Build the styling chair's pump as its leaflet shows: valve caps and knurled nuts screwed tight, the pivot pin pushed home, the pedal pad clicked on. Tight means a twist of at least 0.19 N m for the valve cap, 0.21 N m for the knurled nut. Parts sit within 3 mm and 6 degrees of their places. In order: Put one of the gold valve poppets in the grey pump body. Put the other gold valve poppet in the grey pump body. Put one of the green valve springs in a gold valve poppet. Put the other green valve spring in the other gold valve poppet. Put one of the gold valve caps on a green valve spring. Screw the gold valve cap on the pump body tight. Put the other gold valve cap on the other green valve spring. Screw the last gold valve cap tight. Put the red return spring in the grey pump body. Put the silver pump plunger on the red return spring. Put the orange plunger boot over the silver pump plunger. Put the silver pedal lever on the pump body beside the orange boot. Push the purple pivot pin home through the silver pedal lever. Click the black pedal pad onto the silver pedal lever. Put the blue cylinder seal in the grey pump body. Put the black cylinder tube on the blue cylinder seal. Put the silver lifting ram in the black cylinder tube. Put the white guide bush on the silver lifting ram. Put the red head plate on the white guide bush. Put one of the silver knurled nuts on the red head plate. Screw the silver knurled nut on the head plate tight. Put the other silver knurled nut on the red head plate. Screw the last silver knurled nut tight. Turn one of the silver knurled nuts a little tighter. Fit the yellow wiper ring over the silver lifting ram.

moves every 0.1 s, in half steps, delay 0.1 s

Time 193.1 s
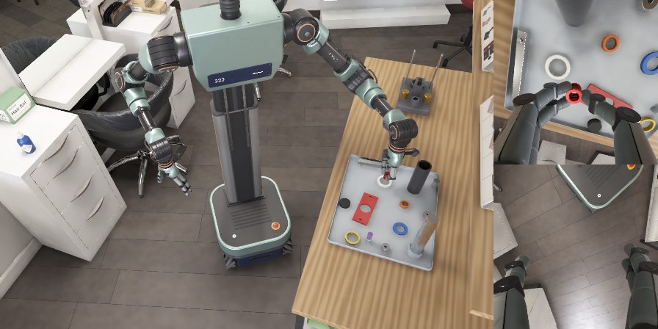C550 R405827500500600500590500456126t500425646i512574647m488574647e372732563 L619794478500600500495500400011t500515645i512486647m488486646e595739554

B492523531
B487534546
B483543559
B481549566
L500498504 B479552571
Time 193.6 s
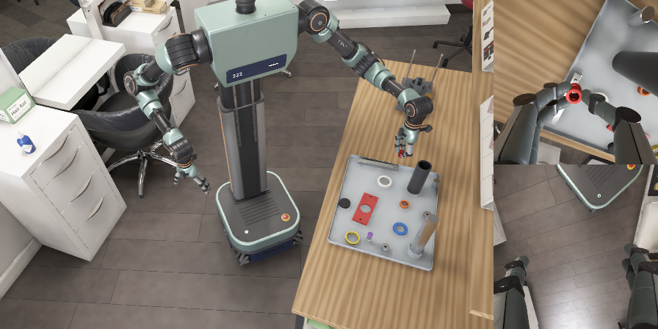C550 R428827500500600500595500470126t500425646i512574647m488574647e384732558 L643794511500600500511500401011t500515645i512486647m488486646e607739578

B479551570
B481546565
B485538553
L493494496501500498500 B489529541
L492494493 B493519527
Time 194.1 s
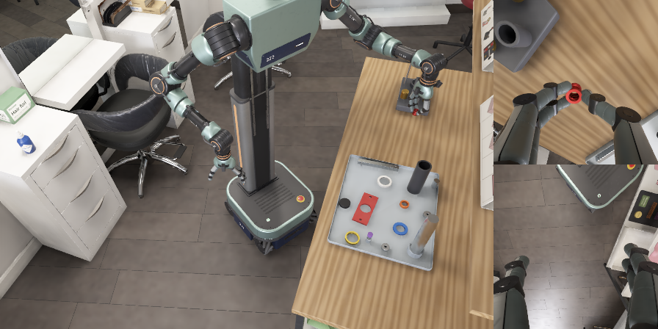C550 R464827507499600500600501493126t500425646i512574647m488574647e408732553 L671794568499600499534499406011t500515645i512486647m488486646e619739626

hold
hold
hold
hold
hold
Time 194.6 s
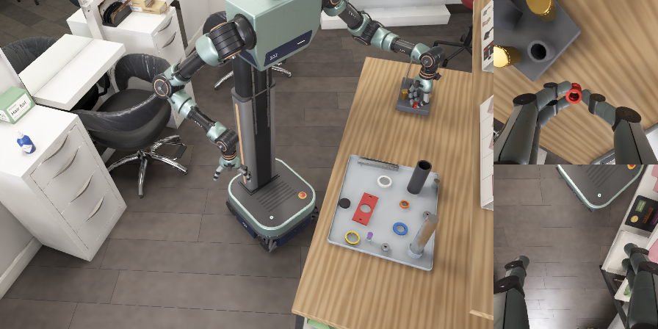C550 R468828507500600500600500496126t500425646i512574647m488574647e413732552 L672793574500600500536500407011t500515645i512486647m488486646e620739635

hold
hold
hold
hold
L505494519501500498500
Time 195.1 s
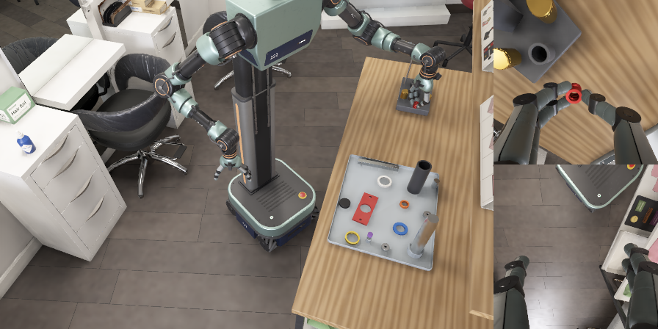C550 R468827508500600500600500496126t500425646i512574647m488574647e413732552 L673794575500600500537500407011t500515645i512486647m488486646e620739635

L512492544
L519490564504500498500
L522490570504500498500
L519502559504500498500
L512514539
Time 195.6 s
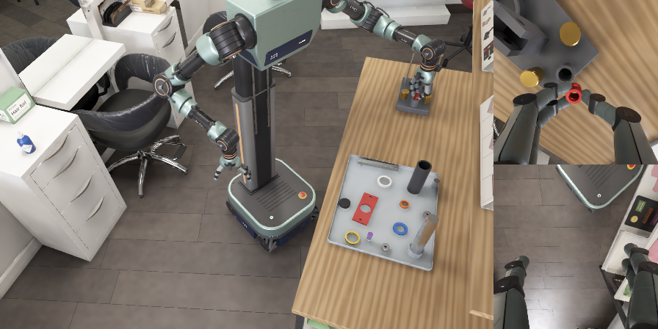C550 R468827508500600500600500496126t500425646i512574647m488574647e413732552 L677792589502600502537501407011t500515645i512486647m488486646e623731646

L506512517
hold
hold
L497498501501500498500
hold
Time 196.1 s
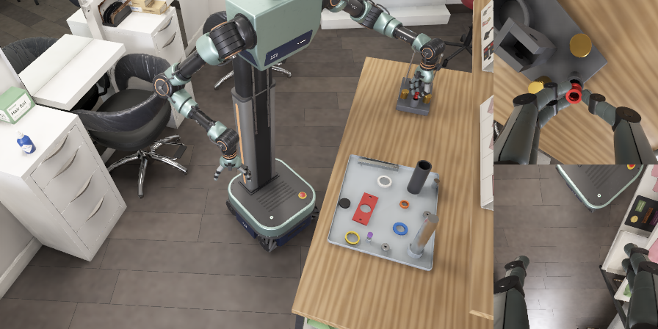C550 R468827508500600500600500496126t500425646i512574647m488574647e413732552 L679794592502600503537502407011t500515645i512486647m488486646e624728649

hold
hold
L500502500499500502500
L502508501
L501510503
L499510502502500501500
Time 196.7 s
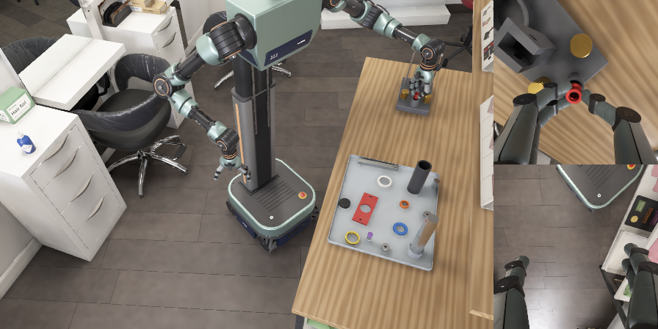C550 R468827508500600500600500496126t500425646i512574647m488574647e413732552 L679795592502600503537502407011t500515645i512486647m488486646e624729648

L499510502
L499508502500500500500
L497508501
L497506501
hold
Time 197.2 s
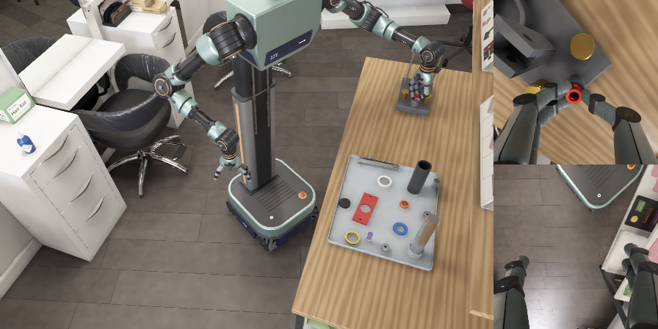C550 R468827508500600500600500496126t500425646i512574647m488574647e413732552 L679798593502600503537503407011t500515645i512486647m488486646e623731647

hold
L500500500t500494498i500506498m500504499
Lt500498499i500502499m500501499
Lt500501500i500499500m500499500
L500496500t500502500i500498500m500498500
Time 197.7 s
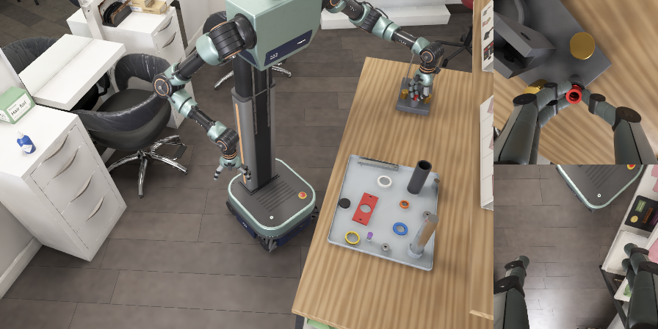C550 R468827508500600500600500496126t500425646i512574647m488574647e413732552 L679799593502600503537503407011t500515645i512486647m488486646e622731646

L497480501t500503500i500496500m500496500
L497462501t500504500i500495500m500495500
L496460495497496501500t500504500i500495500m500495500
L493470489497492501500t500504500i500496500
L489478475495484501500t500503500i500497500m500497500
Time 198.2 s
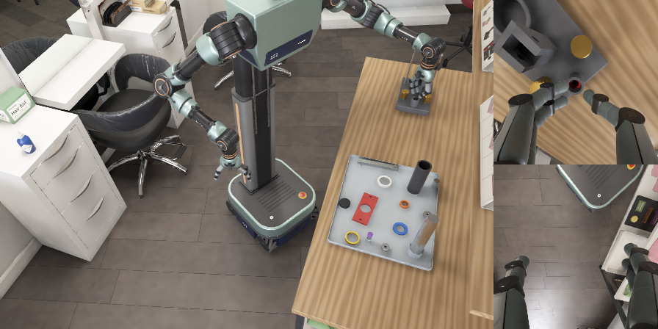C550 R468827508500600500600500496126t500425646i512574647m488574647e413732552 L679793592502600503537502407021t500520645i512481647m488481646e624728649

L484482463491476504500
L481484457488472505500
L479484456489470503500
L481488464492476502500
L487490474494482503500
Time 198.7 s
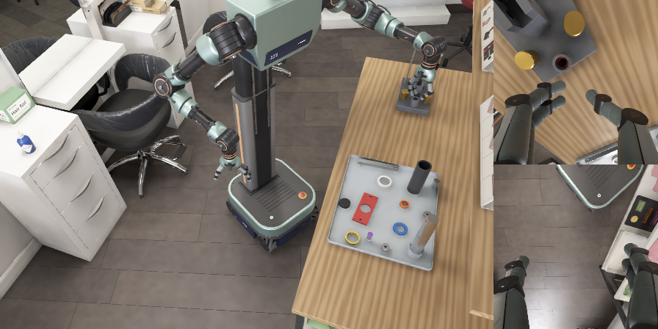C550 R468827508500600500600500496126t500425646i512574647m488574647e413732552 L675789582499600495557496418027t500523645i512478647m488478646e625729646

L494494487495490501500
hold
L497498501500500500500
hold
hold
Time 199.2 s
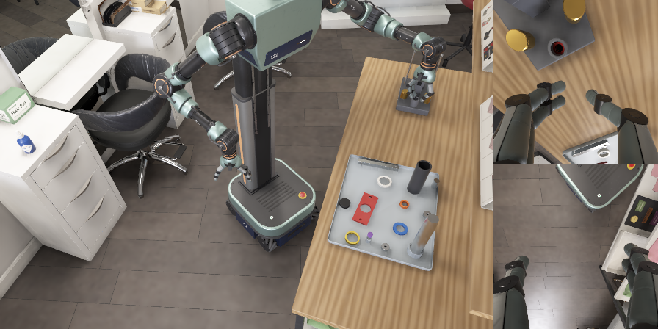C550 R468827508500600500600500496126t500425646i512574647m488574647e413732552 L673788579499600492563495423027t500523645i512478647m488478646e624730646

hold
hold
B502497499
B508490495
B517480490
B526469485
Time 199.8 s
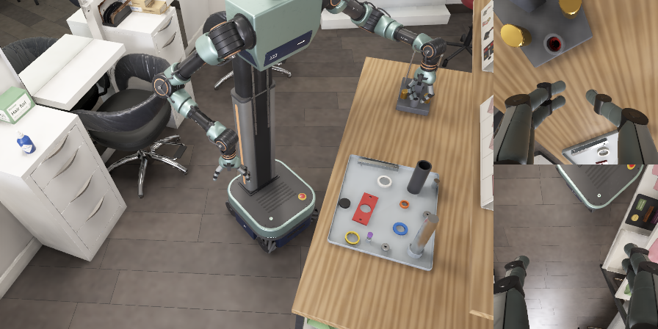C550 R467827506500600499600500495126t500425646i512574647m488574647e412732551 L673788575498600491563494422027t500523645i512478647m488478646e624730643

B533460481
B537454479
L499498495 B540451477
B538453478
B535457479
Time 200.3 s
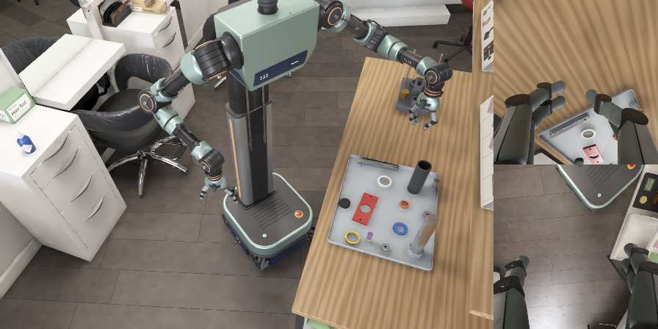C550 R453827479500600500599500488126t500425646i512574647m488574647e403732531 L663787532498600492557495418027t500523645i512478647m488478646e621730608

B530463482
B525470485
B516481491
B508491496
hold
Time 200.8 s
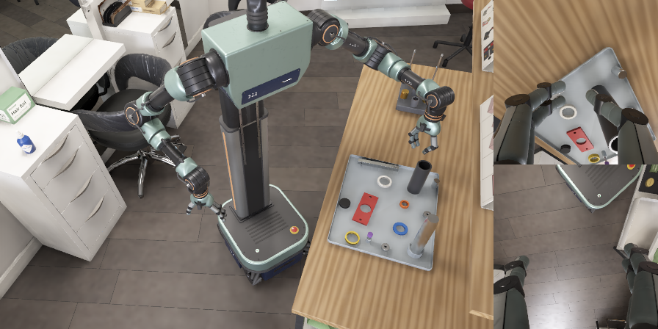C550 R442828462500600500598500482126t500425646i512574647m488574647e394732515 L655787504498600493552495415027t500523645i512478647m488478646e616730578

hold
hold
hold
hold
hold
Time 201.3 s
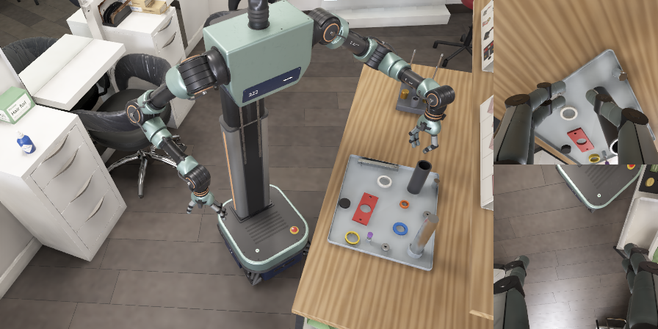C550 R443827463500600500598500482126t500425646i512574647m488574647e394732514 L656787505497600492552495415027t500523645i512478647m488478646e616730578

hold
hold
hold
L499514497494486506500
L499530490490470513500
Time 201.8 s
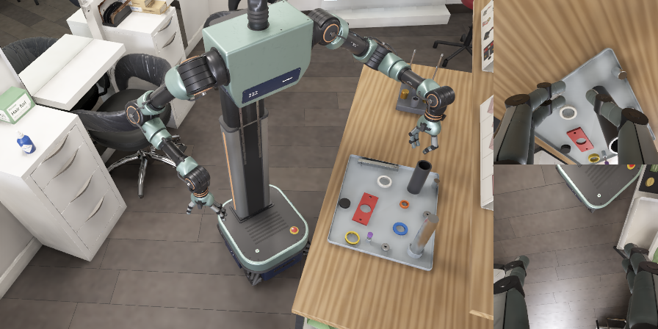C550 R442827463500600500598500482126t500425646i512574647m488574647e394732514 L655788505497600492553494415027t500523645i512478647m488478646e616730577

L500546484485454522500
L503552479481444526500
L506546481482446524500
L511532481485458519500
L519522471491476511500
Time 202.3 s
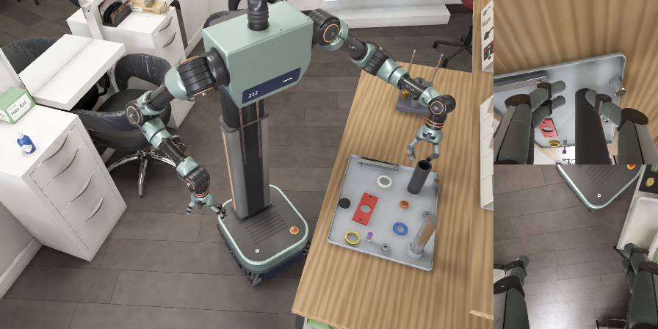C550 R442827463500600500598500482126t500425646i512574647m488574647e394732514 L656800500485595473585499447027t500523645i512478647m488478646e614734575

L528518459
L545512441
L557504429
L550498437
L536496456
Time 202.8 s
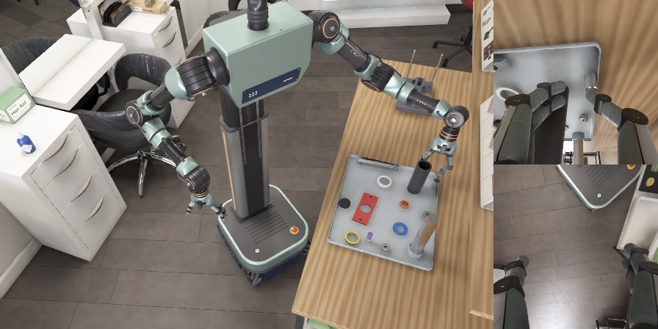C550 R442827463500600500598500482126t500425646i512574647m488574647e394732514 L667803485483594470588501452027t500523645i512478647m488478646e614737554

L518496480
hold
hold
hold
L498514499
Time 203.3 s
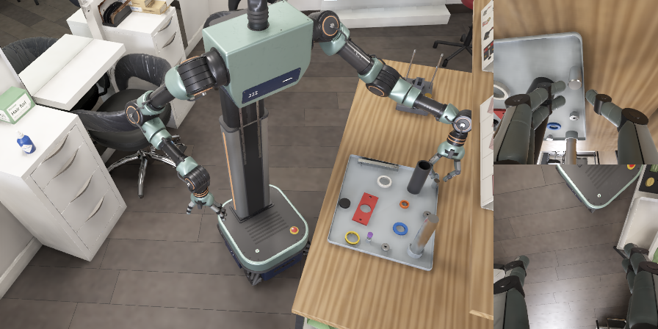C550 R442827463500600500598500482126t500425646i512574647m488574647e394732514 L671803481483594470588500452027t500523645i512478647m488478646e616734543

L499530497499500497500
L499534497
L497528501t500496500i500504500m500503500
L496516502t500489500i500512500m500511500
L499506502i500511500
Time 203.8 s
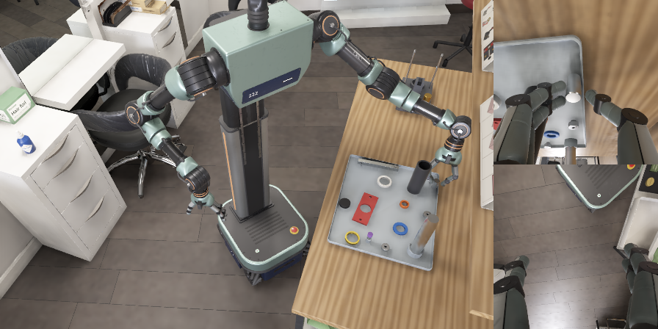C550 R442827463500600500598500482126t500425646i512574647m488574647e394732514 L671811480484594470588499452024t500521645i512480647m488480646e615734540

Lt500496499i500503499m500503500
Lt500493496i500505497m500503498
Lt500487493i500510495m500507496
L499498502i500511495m500509495
L499494502t500486494i500513495m500511496
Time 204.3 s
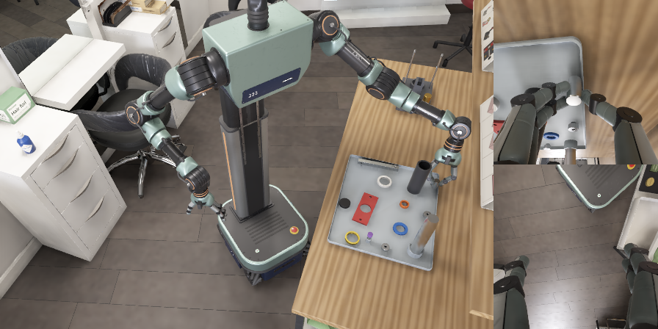C550 R442827463500600500598500482126t500425646i512574647m488574647e394732514 L671811480484594470588499452012t500515644i512484646m488485646e615734539

L497480505
L493468508t500489496i500511497m500508498
L484470521t500491497i500509497m500506498
L474480533i500510497
L466488543t500488495i500511496m500508497
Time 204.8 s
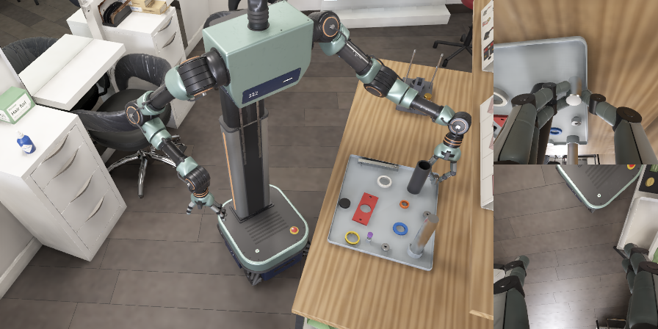C550 R442827463500600500598500482126t500425646i512574647m488574647e394732514 L669806483485594470588499452012t500515645i512485647m488486646e615736545

L465492542t500487494i500512495m500509496
L464492544t500486494i500513495
L463490541
L463482536m500509497
L462474534
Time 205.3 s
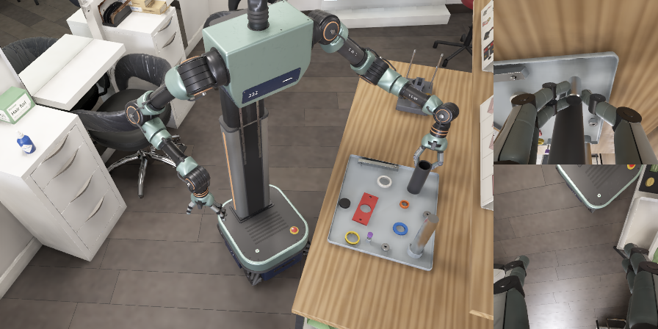C550 R442827463500600500598500482126t500425646i512574647m488574647e394732514 L659804494485594470588499452011t500514645i512485646m488486645e612738565

L463468532
L463466532499504502500
L458460538499512502500
L456456541500520500500
L459458539500520500500
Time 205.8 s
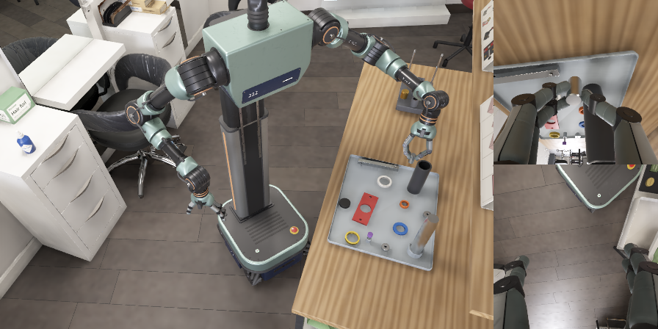C550 R442827463500600500598500482126t500425646i512574647m488574647e394732514 L649795504483594471585499448011t500514644i512485646m488486646e614728584

L470470529501514503500
L485482514501508503500
L495492504
hold
hold
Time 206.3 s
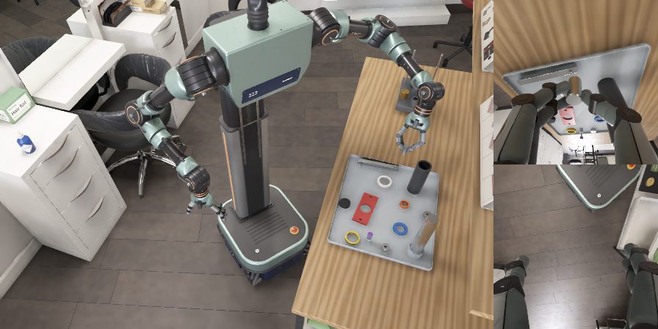C550 R442827463500600500598500482126t500425646i512574647m488574647e394732514 L644790509480594473580500440011t500514644i512485646m488486645e620713592

hold
B495505506
B486515516
B476526527
B468534536
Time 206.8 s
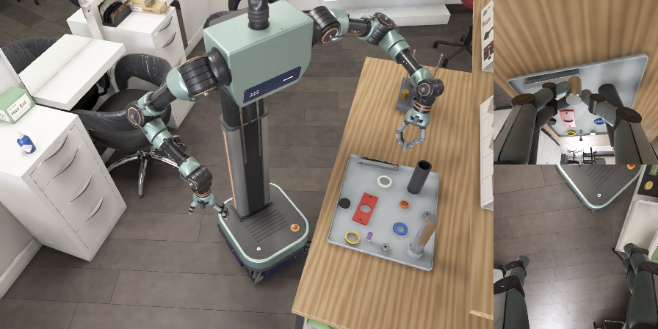C550 R446828465500600501599500485126t500425646i512574647m488574647e395732515 L646790516481594473582500443011t500514644i512485646m488486645e619713598

B462540543
B458543546
B457544547
B460541545
B465536540
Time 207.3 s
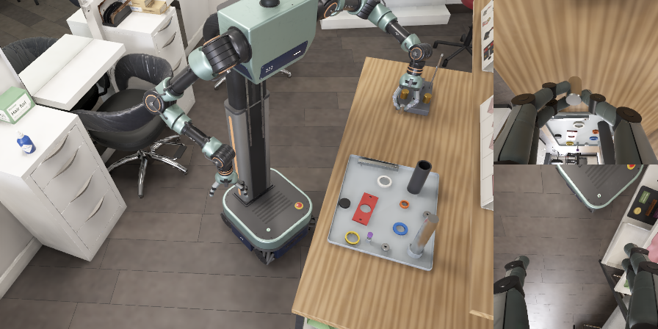C550 R466827490500600500600500502126t500425646i512574647m488574647e407732528 L655791573485594469590500457011t500514644i512485646m488486645e616713645

B471530533
B481520522
B490512513
hold
hold
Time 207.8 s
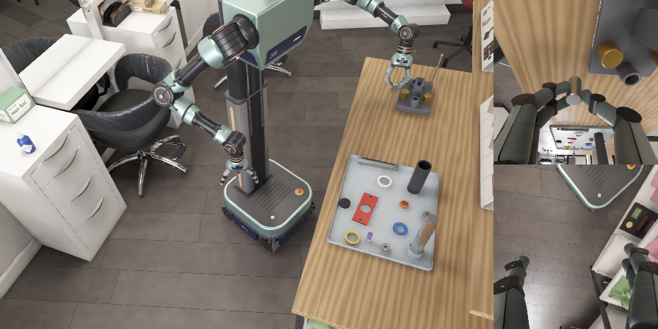C550 R475827503500600499599500511126t500425646i512574647m488574647e414732537 L656790604488594467594499465011t500514644i512485646m488487645e609713676

hold
hold
hold
hold
hold
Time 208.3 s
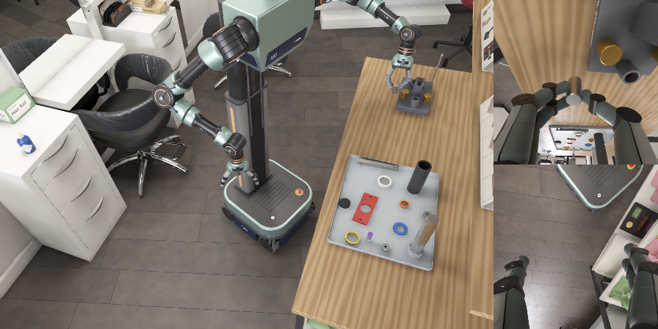C550 R475827502500600500599500511126t500425646i512574647m488574647e415732537 L656790602488594468594500465011t500514644i512485646m488487645e609713675

hold
hold
L501496498
L516496496503500499500
L535494488
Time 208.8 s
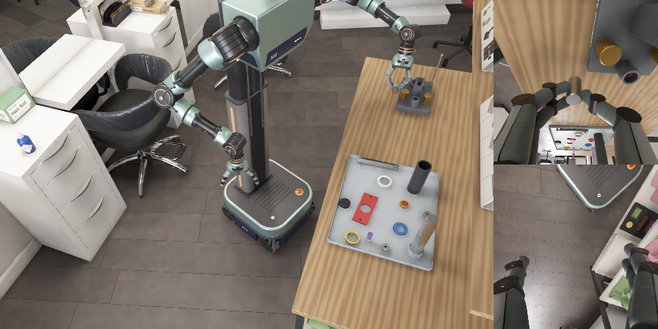C550 R475827502500600500599500511126t500425646i512574647m488574647e414732538 L657790602488594468594500465011t500514644i512485647m488487645e609713675

L557492477505500499500
L572492470508500498500
L577494466509500500500
L568498470509500500500
L549506475508500498500
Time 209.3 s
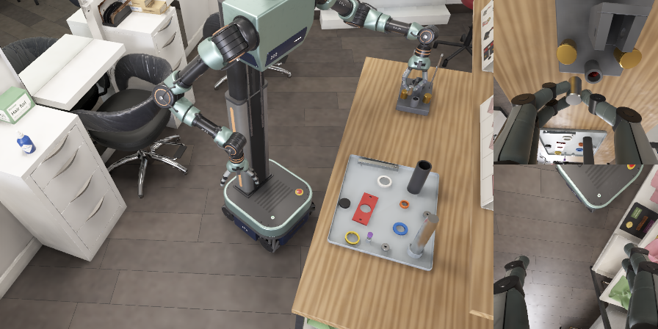C550 R476827502500600500599500511126t500425646i512574647m488574647e414732538 L674789596488596473593502465011t500514644i512485647m488487645e612731656

L531514483
L513510494504498498500
hold
hold
hold
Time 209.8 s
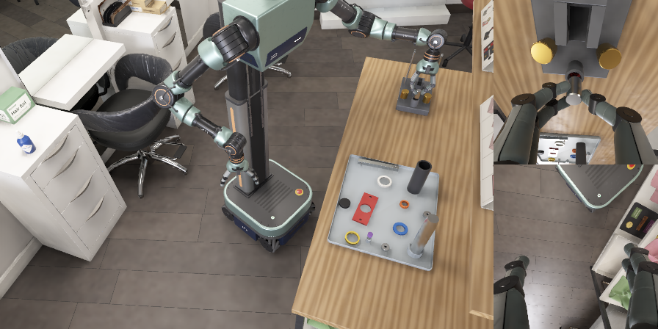C550 R475827502500600500599500511126t500425646i512574647m488574647e414732538 L680792593489597477594503465011t500514644i512485647m488487645e616735643

hold
L497502501
L496506500i500514494m500507497
L495508501
L496508502
L498508503
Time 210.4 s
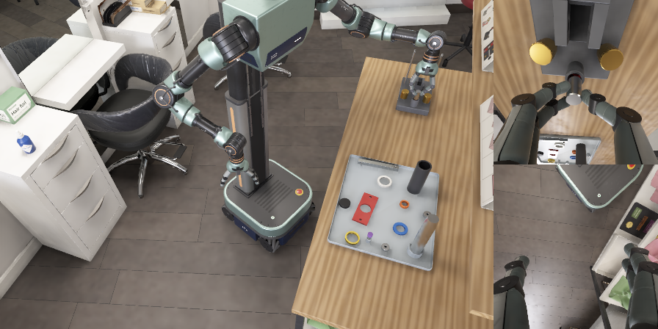C550 R476827502500600500599500511126t500425646i512574647m488574647e414732538 L679793593489597477594502465011t500514645i512485646m488487645e615735643

L499508502
L498510499
L498508499
L497508501
L497506501
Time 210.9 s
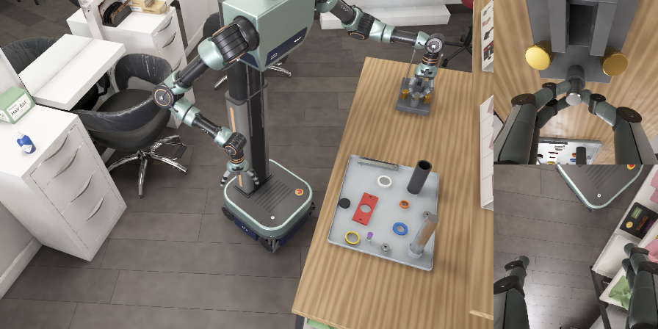C550 R476827502500600500599500511126t500425646i512574647m488574647e414732538 L680797593489597477594502465011t500514645i512485646m488487645e615736642

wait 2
Lt500489496i500511496m500506498
Lt500496498i500504498m500502499
Lt500501500i500499500m500499500
L497494501t500502500i500498500m500498500
L497480501t500503500i500497500m500497500
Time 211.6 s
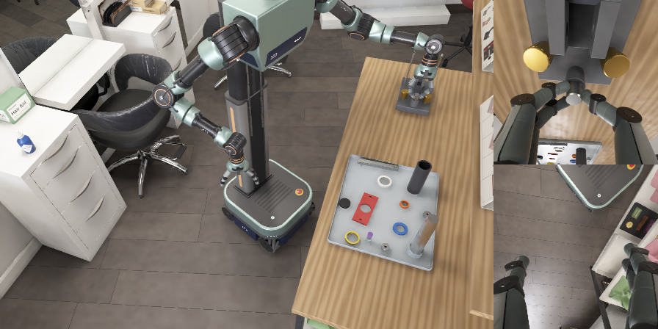C550 R476827502500600500599500511126t500425646i512574647m488574647e414732538 L679798593489597477594502465013t500515645i512484647m488486646e615736641

L497464501t500503500i500497500m500497500
L497454501501502498500
L496454502503504499500t500504500i500496500m500496500
L485470505503506499500t500510501i500491500m500490501
L471486511502508497500m500490501
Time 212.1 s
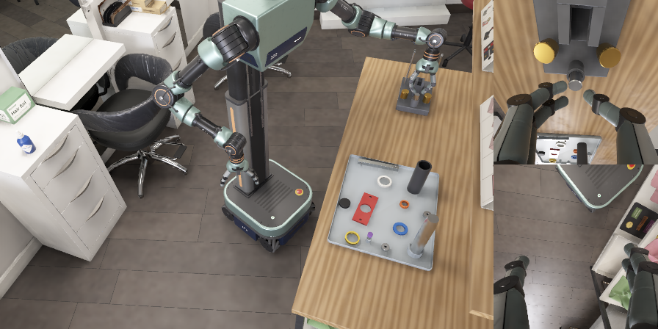C550 R475827502500600500599500511126t500425646i512574647m488574647e414732538 L679789593489597478593502464021t500520645i512480647m488482646e616734644

L451502521503512495500
L434508527505514496500t500503500m500496500
L423510530505516496500
L424510528505516496500
L437508522503514495500
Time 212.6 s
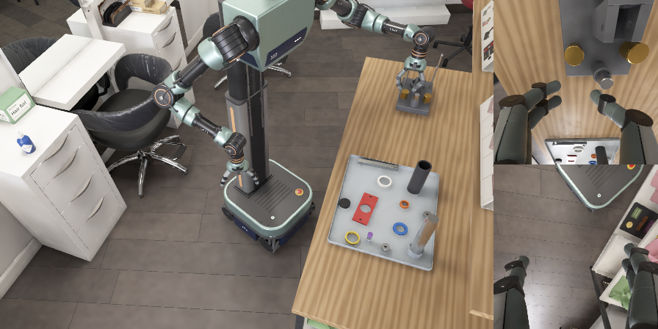C550 R475827502500600500599500511126t500425646i512574647m488574647e414732538 L666790598492598483589500454039t500529646i512472647m488472646e610731659

L454504515502510497500
L475502507
hold
hold
hold
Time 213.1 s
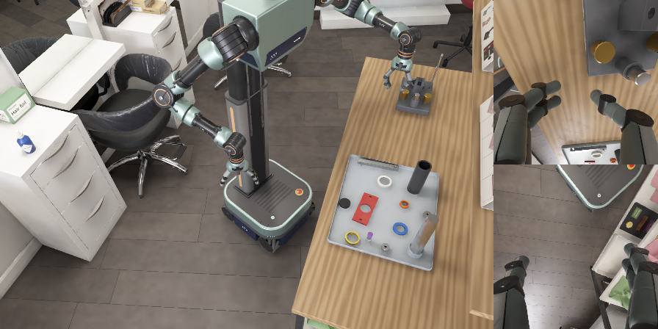C550 R475827502500600500599500511126t500425646i512574647m488574647e414732538 L656791602493599486585498447040t500529646i512472647m488472646e607725669

hold
B503494493
B509484482
B516471469
B521461459
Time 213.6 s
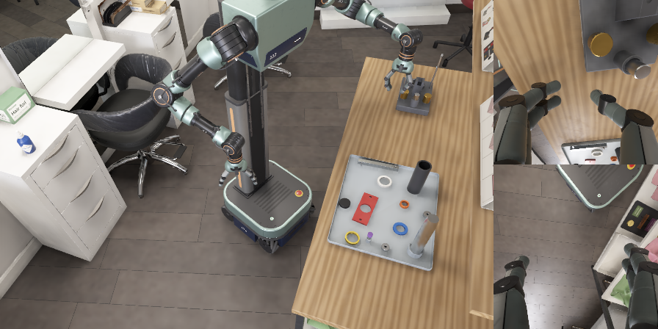C550 R473826501500600499600500508126t500425646i512574647m488574647e412732537 L656791596492599485584498445040t500529646i512472647m488472646e608725663

B524453450
B527447444
B529443438
B529443438
B526447442
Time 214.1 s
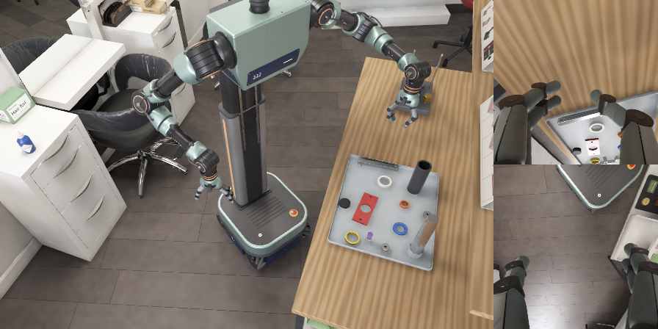C550 R446827480500600500599500489126t500425646i512574647m488574647e394732528 L644791539490599487572498430040t500529646i512472647m488472646e610725615

B524450447
B521459456
B517469465
B511480477
B505491489
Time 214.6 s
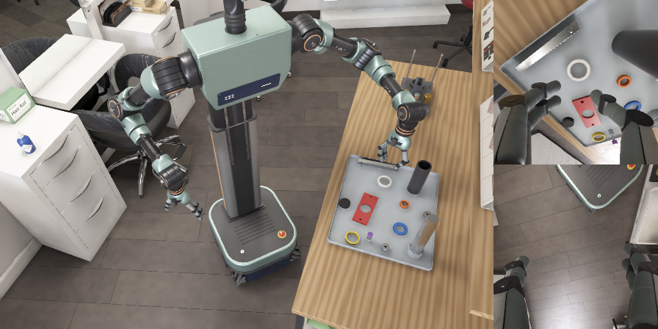C550 R417828467500600500596500471126t500425646i512574647m488574647e375732524 L622791488488599490558499419040t500529646i512472647m488472646e604725570

hold
hold
hold
hold
hold
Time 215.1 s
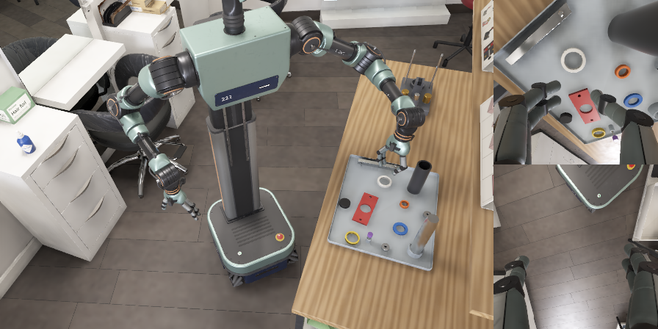C550 R416827467500600500595500469126t500425646i512574647m488574647e374732524 L621791485488599490556498417040t500529646i512472647m488472646e603725566

hold
hold
hold
L509506489501504498500
L518514473503510495500
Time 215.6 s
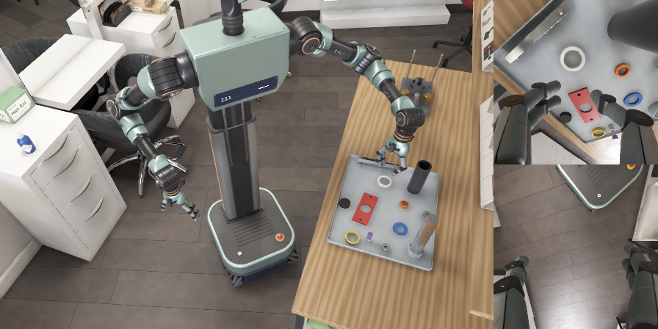C550 R415827466500600500595500469126t500425646i512574647m488574647e374732524 L620791484488599490556498417040t500529646i512472647m488472646e603725566

L526522455505518491500
L531528442506522490500
L536534433507526488500
L540536431508526486500
L537540438507524488500
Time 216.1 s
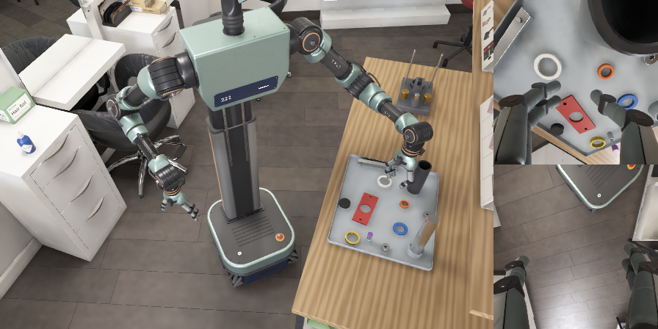C550 R415827466500600500595500470126t500425646i512574647m488574647e374732524 L628798472493600495542499409040t500529646i512472647m488472646e594741545

L532540449504520489500
L522534466
L514526483500504496500
L508516493
hold
